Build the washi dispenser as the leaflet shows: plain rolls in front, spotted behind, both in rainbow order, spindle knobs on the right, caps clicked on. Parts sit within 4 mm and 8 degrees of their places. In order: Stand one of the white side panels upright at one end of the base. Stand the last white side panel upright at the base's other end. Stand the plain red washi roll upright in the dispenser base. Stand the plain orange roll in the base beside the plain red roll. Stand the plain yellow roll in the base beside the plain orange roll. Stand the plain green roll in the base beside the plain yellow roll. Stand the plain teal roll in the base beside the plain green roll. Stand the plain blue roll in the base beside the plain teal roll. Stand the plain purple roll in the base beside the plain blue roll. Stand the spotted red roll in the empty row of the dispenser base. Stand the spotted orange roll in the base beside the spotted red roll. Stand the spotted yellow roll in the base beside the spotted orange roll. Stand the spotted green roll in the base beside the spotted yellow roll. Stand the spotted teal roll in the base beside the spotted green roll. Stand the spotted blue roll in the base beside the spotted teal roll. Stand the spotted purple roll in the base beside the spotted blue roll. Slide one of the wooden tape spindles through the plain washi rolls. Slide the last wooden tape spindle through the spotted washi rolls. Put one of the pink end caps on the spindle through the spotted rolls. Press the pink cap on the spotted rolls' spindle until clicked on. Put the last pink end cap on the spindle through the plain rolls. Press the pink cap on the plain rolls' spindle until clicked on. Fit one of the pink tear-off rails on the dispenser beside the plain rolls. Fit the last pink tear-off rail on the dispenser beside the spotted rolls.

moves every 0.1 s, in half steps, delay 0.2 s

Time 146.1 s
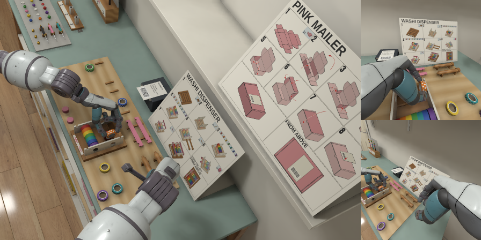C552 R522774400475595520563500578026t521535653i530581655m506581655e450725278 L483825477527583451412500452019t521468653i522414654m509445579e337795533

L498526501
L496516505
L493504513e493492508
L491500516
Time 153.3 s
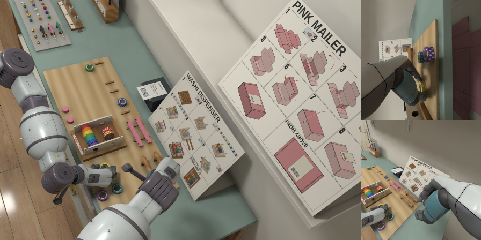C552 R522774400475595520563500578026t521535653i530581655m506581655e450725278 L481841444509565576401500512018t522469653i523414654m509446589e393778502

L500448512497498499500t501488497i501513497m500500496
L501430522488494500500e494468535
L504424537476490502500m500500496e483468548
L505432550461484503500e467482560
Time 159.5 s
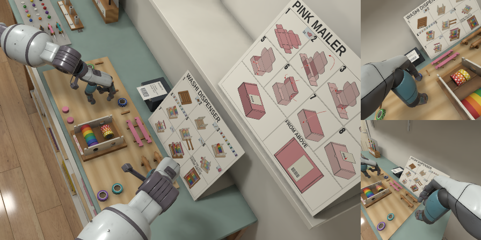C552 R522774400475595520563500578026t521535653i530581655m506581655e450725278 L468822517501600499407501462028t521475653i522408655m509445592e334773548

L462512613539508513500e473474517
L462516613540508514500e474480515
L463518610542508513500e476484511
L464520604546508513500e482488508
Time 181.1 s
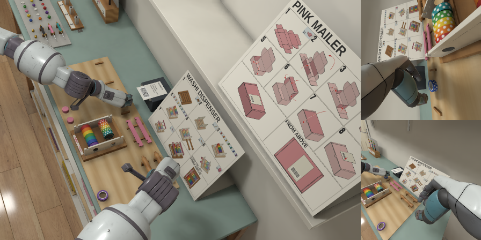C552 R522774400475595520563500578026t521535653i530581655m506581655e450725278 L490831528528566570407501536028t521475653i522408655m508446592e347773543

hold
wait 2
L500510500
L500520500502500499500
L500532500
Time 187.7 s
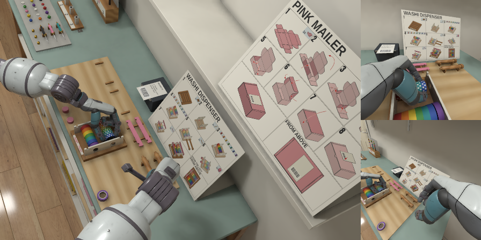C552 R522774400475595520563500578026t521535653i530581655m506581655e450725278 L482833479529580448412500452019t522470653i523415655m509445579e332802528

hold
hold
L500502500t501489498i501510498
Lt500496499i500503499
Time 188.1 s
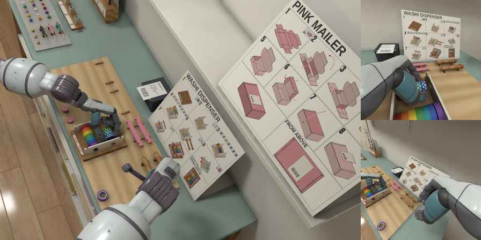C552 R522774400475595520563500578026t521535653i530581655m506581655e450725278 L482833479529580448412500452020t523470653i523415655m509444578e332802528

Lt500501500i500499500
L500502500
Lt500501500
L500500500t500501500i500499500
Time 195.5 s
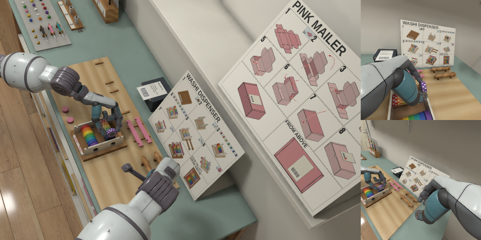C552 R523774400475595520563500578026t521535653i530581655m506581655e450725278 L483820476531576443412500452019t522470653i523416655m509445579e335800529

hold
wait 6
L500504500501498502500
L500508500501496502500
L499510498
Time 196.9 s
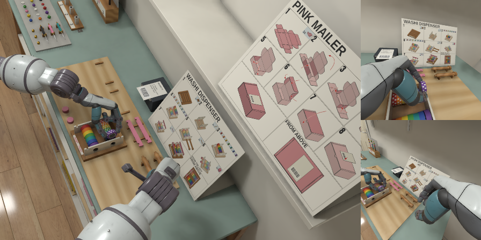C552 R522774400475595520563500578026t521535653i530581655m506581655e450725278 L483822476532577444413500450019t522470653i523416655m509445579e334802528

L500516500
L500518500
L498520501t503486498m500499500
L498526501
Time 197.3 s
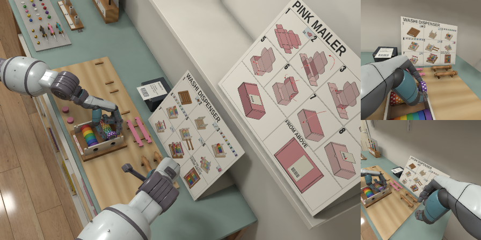C552 R523774400475595520563500578026t521535653i530581655m506581655e450725278 L484825476531577444413500450019t522470653i523416655m509445579e334803527

L500534500
L500532500
L500524500e497502499
L500512500
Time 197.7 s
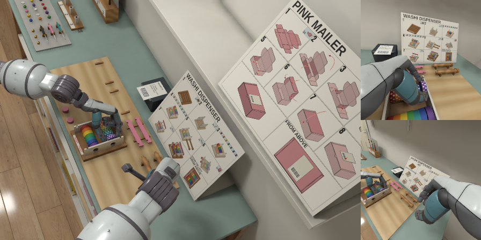C552 R522774400475595520563500578026t521535653i530581655m506581655e450725278 L484830476531577444413500450020t523470653i523416655m509444579e333805526

hold
hold
hold
hold
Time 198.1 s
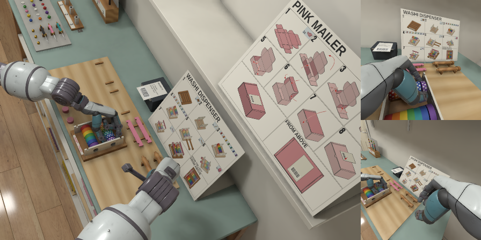C552 R522774400475595520563500578026t521535653i530581655m506581655e450725278 L484833476532577444413500450020t523470653i523416655m509444579e333805525

Rt500499500i499503500m500499499
Rt500489502i498515503m501490493
Rt500472502i496531502m502475471 Lt500486497
Rt500460500i493539499m502474451
Rt501464497i494532495m502486455
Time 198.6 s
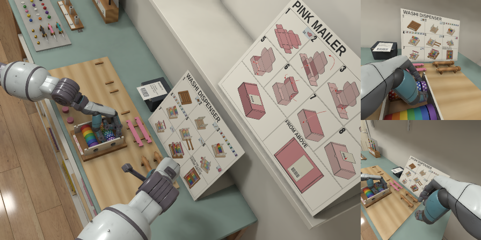C552 R522774400475595520563500578030t521532654i529586656m506578652e450725278 L484833476532577444413500450020t523470653i523416655m509444579e333805525

Rt501478496m501499471
Rm500501487
Rm500500494
hold
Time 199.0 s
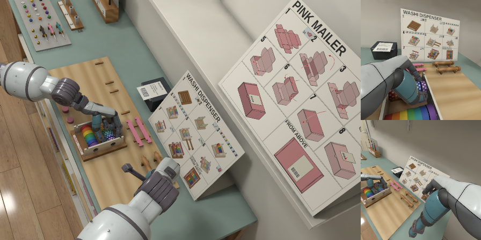C552 R522774400475595520563500578079t522490653i522624655m508554599e450725278 L484833476532577444413500450020t522470653i523416655m509444579e333805525

hold
R501510506500506500500t499508501i499497500 L500502500t501491498i501509498
R504526516500512500500t499511501i499494500 Lt500498500i500502500
R510554531500516500500t500513501i500492500 Lt500501500i500499500
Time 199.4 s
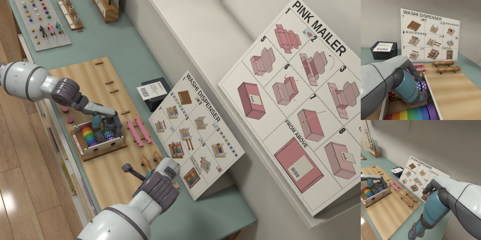C552 R522774400475595520563500578082t522487652i522624654m508554593e450725278 L484833476532577444413500450020t522470653i523416655m509444579e333805525

R515576544500518500500t500511500i500495498
R518592554500520500500t500511500 Lt500501500
R520598557502518499500t500511500i500496499e526526543 Lt500501500i500500499
R521602559502516499500t500511500i500493500e531524552 L500494500t500504500i500497500
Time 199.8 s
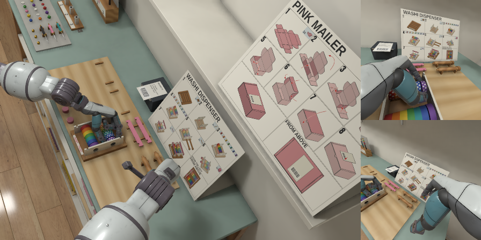C552 R524784406477595522570500571062t522501653i522613656m508554593e452728281 L484833476532577444413500450022t523472654i523413655m509444579e333805525

R521602559502516499500t500511500i500490500 L500482500t500506500i499494500m500501505
R520602560502518499500t500511500i500489500 L499458503t499504500m500502509
R521598559502518499500t500510500i500489500 L496436509501500502500t499501500m500502509
R517596552502520499500t500509500i500489500e521538559 L482432526507500505500m500500507
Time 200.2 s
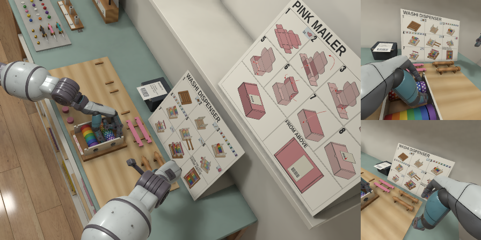C552 R529804418479594526578501562045t521514653i522605655m508554593e459734292 L484832476531577444413500450027t522475654i523411655m509445580e333805526

R513588543502520499500t500508500i500489500e516534550 L469440547514502508500m500499505
R507562528501516497500t500497500i500499500 L450454571516502509500i500501500
R503540514499510498500t501504499i501494499m500500498 L436472586516502509500m500500502e448446559
R503514505t500499500i500499500m500501500 L430474596516500507500e435442556
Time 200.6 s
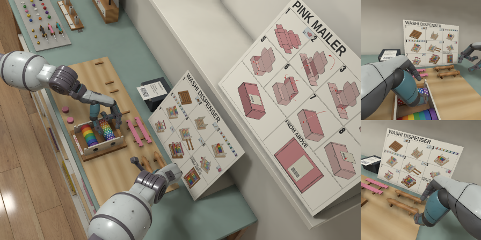C552 R533824429482594529586501551026t521526653i522592655m508554593e463741303 L480819481529581449413500450029t522476654i522408655m509446590e333798532

Rt500503500i500496500 L431476598514500508500e432440551
R500502500t500503501i500497501m500500501 L431478598514502508500e432440547
Rt500501500i500499500 L431480595514502508500e433440544
Rt500510498i501490498m500500498 L434480591515500510500
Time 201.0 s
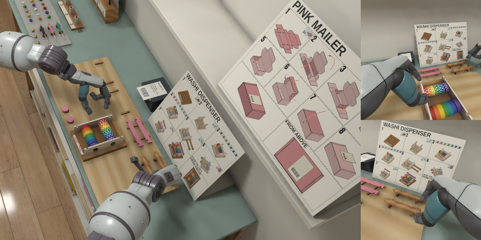C552 R533829431484594530588500547025t522526653i522589655m508555592e464744306 L466814500525587458413501450029t522476654i522408655m509446592e320787543

Rt500501500i500499500m501500500 L442478585517500511500
Rt500504500i500496500m500500499 L458482560515502510500
Rt500510498i501490498m500500497 L474492535511502508500
Rt500498500i500502500m500500501 L488498516
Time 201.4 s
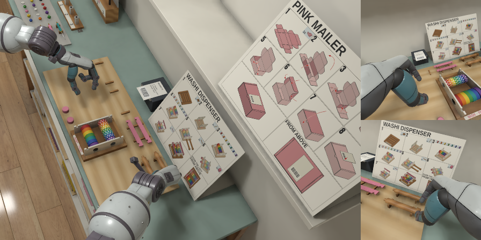C552 R533829431484594530588500547015t522533652i523582654m509554592e464744306 L452810520519593468413501451029t522476654i522408655m509446592e307776551

Rm500500502
hold
Rt500497501
hold
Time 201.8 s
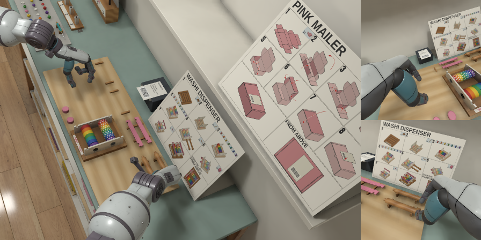C552 R533829431484594530588500547015t522533652i523583654m509554592e464744306 L449809525515595473413500452029t522476654i522408655m509446592e305772552

hold
R497510499
R496520500
R496532500
R498536501
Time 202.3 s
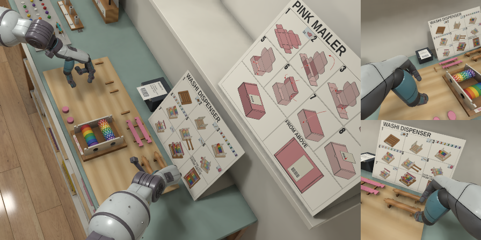C552 R533829431484594530588500547019t521530653i523586654m509554593e464744306 L449809525515595473413500452029t522476654i522408655m509446592e305772552

R497534499
R499522498
R500508500 L500500500
R500502500
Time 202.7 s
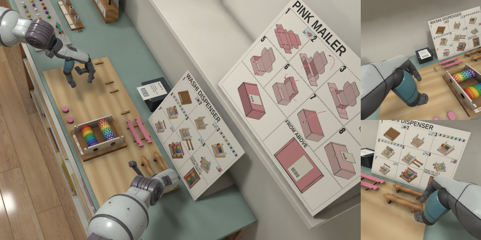C552 R532837431484594530588500547019t521530653i523586654m509554593e463748307 L449809525515595473413500451029t522476654i522408655m509446592e305772552

hold
hold
hold
Rt500505500i500498500
Rt500506500i500496500
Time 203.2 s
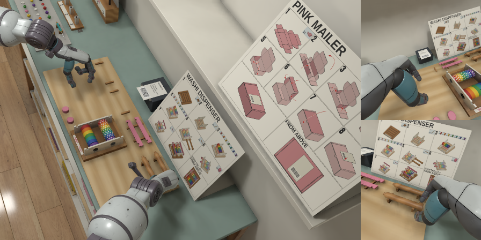C552 R532837431484594530588500547019t521530653i523586654m509554593e463748307 L449809525515595473413500451029t522476654i522408655m509446592e305772552

Rt500506500
Rt500505500i500496500
Rt500499500i500496501
hold
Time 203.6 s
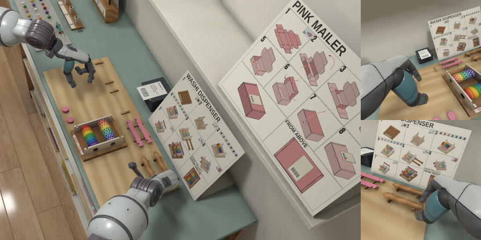C552 R532837431484594530588500547013t521535653i523582655m509554593e463748307 L449809525515595472413500452029t522476654i522408655m509446592e305772552

Rt500505499i500497499
Rt501515497i502491497m500500497
Rt502522494i503484494m500499496
Rt502521493i503482494
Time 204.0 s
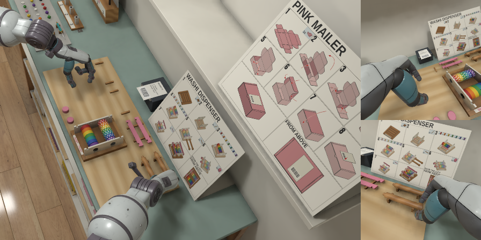C552 R532837431484594530588500547012t521534654i523580655m509554593e463748307 L449809525515595472413500451029t522476654i522408655m509446592e305772552

R500498500t502521493i503481494m500500496
R501492502t502521494m500500496
R498482501m500500496
R493470499m500500496
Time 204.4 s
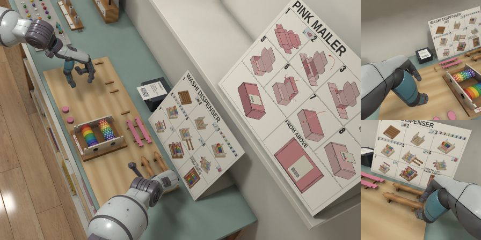C552 R532838431484594530588500547008t522538653i524580655m509554588e463748307 L449809525515595473413500452029t522476654i522408655m509446592e305772552

R477468499503502501500e496482480
R455472497m500500496
R433482498
R420494496m500501497
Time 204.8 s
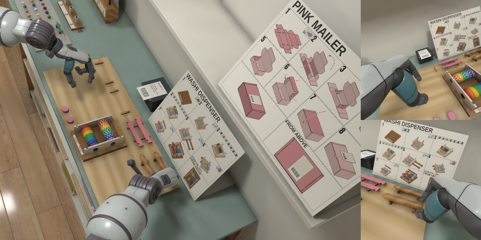C552 R530833431484594530589500546008t521538653i524580655m509554583e463746305 L449809525515595472413500451029t522476654i522408655m509446592e305772552

R414498497501498502500
R413502496e481504465
R411502497501500502500e483504469
R412502498503500501500e482508471
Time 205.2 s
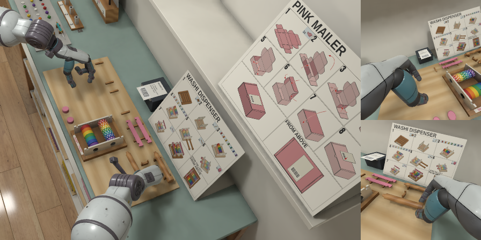C552 R515830430484594531589500546009t521538653i524580655m509555580e459747297 L449809525515595472413500452029t522476654i522408655m509446592e305772552

R417508498e484514475
R432510497504500503500e485514481
R449518499
R472514499
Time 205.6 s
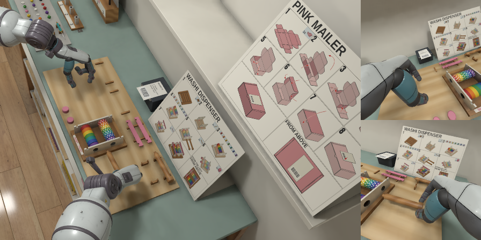C552 R497831429484593532589499546009t521538653i524580655m509555580e455748291 L449809525515595472413500452029t522476654i522408655m509446592e305772552

R488512500
hold
hold
hold
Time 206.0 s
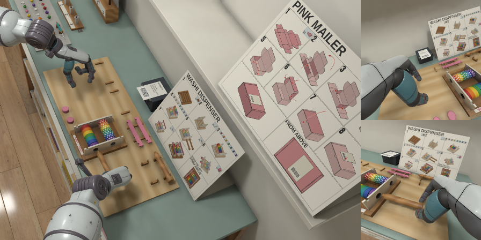C552 R489834429483593533589500546009t521538653i524580655m509555580e454751289 L449809525515595472413500452029t522476654i522408655m509446592e305772552

Rt503520494m500501499
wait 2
R495502503
R490502506498502501500
R488502507
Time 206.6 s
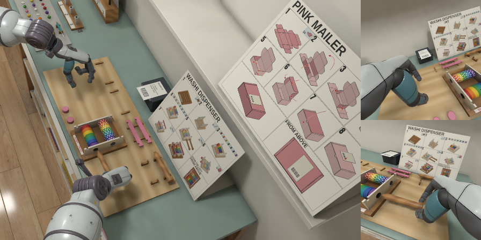C552 R489834429483593533589500546009t521538653i524580655m509556579e454751289 L449809525515595472413500451029t522476654i522408655m509446592e305772552

R490500506
R493502504
hold
hold
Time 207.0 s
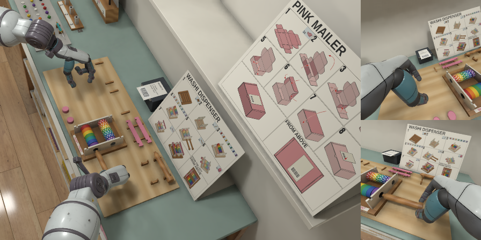C552 R487834430483593533589501545009t521538653i524580655m509556579e454752290 L449809525515595472413500452029t522476654i522408655m509446592e305772552

Rt504520494
hold
hold
R498498501
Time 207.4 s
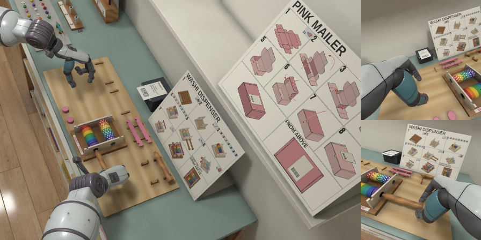C552 R487834430483593533589501545009t522538653i524580655m509556579e454752290 L449809525515595472413500452029t522476654i522408655m509446592e305772552

R497498504
R496498509
R493498516
R488500523
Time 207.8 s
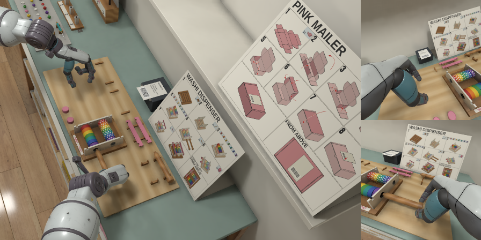C552 R487834431483593533589501545010t522538653i524580655m509556579e454752290 L449809525515595473413500452029t522476654i522408655m509446592e305772552

R486500524499502498500
R491500516
R495498507500500500500
R500500500
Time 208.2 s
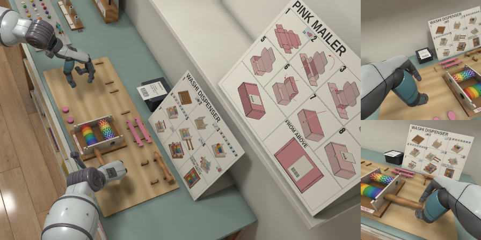C552 R484834435484593532589500545009t522538653i524580655m509556579e455754293 L449809525515595473413500452029t522476654i522408655m509446592e305772552

hold
hold
hold
R497500504
